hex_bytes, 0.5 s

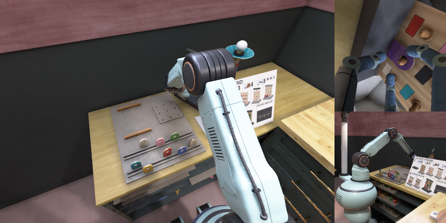R 148 607 692, 50 70 51, 52 -72 46, 47, tips 0 -17 147, 34 19 147, -34 20 147. Base. Camera 697, 0 75 66, 100 0 0

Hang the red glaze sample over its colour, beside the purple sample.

6745F13E69A48BB539AA8800800800800800800800800800800800800
